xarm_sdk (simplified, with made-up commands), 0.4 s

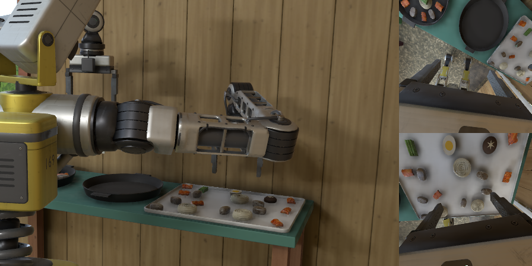R 392 -434 113, 0 0 -100, -13 -99 0, 110. L 403 -31 289, 0 0 -100, 0 -100 0, 110. Base. Camera -944 -415 422, 99 6 -16, 7 -100 3
right.set_servo_cartesian([391.5, -434.2, 112.9, -179.8, -0.2, -7.7])
right.set_gripper_position(850)
left.set_servo_cartesian([402.6, -31.0, 288.6, 180.0, 0.0, 0.1])
left.set_gripper_position(850)
base.move(0.0, 0.0, 0.0)

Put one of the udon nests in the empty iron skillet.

right.set_servo_cartesian([381.8, -437.0, 108.7, -179.8, 0.0, -8.2])
right.set_gripper_position(541)
left.set_servo_cartesian([402.5, -30.9, 300.7, 179.9, 0.0, 0.1])
base.move(-0.1, 0.0, 0.0)
